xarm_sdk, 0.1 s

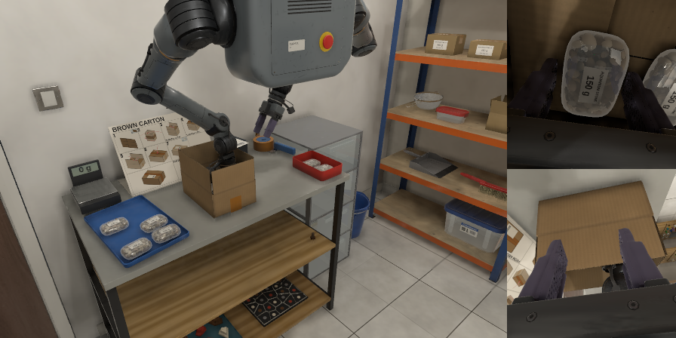R 337 -139 226, -4 53 -85, -100 -6 0, 57. L 291 55 28, 0 0 -100, 100 6 0, 70. Base. Camera -770 594 714, 76 -47 -44, -54 -84 -3
right.set_servo_cartesian([336.5, -138.7, 225.7, 179.9, 32.0, -86.4])
right.set_gripper_position(512)
left.set_servo_cartesian([291.5, 54.5, 27.8, -180.0, 0.1, 93.6])
left.set_gripper_position(635)
base.move(0.0, 0.0, 0.0)

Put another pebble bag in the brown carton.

right.set_servo_cartesian([336.8, -138.7, 225.7, 179.9, 32.1, -86.4])
left.set_servo_cartesian([292.1, 54.4, 77.0, -180.0, 0.1, 93.6])
base.move(0.0, -0.1, 0.0)
